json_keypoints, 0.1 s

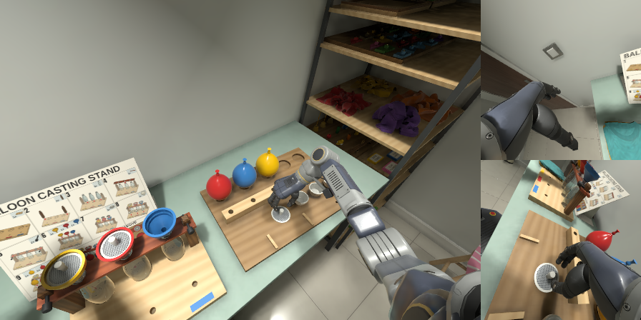R 528 -223 878, 0 0 -100, -6 100 0, 34, tips 15 22 124, 24 71 125, 6 71 125, -10 40 66, -21 39 59. L 161 683 1245, 0 -1 -100, -60 -80 0, 96, tips 15 12 123, 21 -106 124, 4 -106 125, -13 -107 122, -28 -104 102. Base. Camera 115 -10 1548, 71 -9 -70, -13 -99 0
{"right": {"points": [527.6, -223.4, 998.4, 529.2, -250.5, 878.5, 525.9, -196.5, 878.4], "thumb": [14.7, 22.2, 124.4], "index": [24.0, 71.4, 125.3], "middle": [6.3, 71.2, 125.1], "ring": [-9.8, 40.2, 65.8], "little": [-20.9, 39.3, 59.5]}, "left": {"points": [161.6, 684.0, 1364.6, 126.6, 637.0, 1244.9, 196.3, 729.7, 1244.3], "thumb": [15.1, 12.0, 123.1], "index": [21.1, -105.7, 124.2], "middle": [4.0, -106.2, 125.3], "ring": [-12.5, -106.9, 121.5], "little": [-28.1, -104.4, 102.2]}, "base": [0.0, 0.0, 0.000]}

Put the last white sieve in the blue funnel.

{"right": {"points": [527.6, -223.5, 994.3, 529.1, -250.5, 874.3, 525.9, -196.6, 874.3], "thumb": [14.8, 22.3, 124.4], "middle": [6.3, 70.6, 125.1], "ring": [-9.9, 40.4, 65.3], "little": [-21.4, 39.2, 58.9]}, "left": {"points": [161.8, 683.9, 1364.7, 126.8, 636.9, 1245.0, 196.5, 729.6, 1244.4]}}
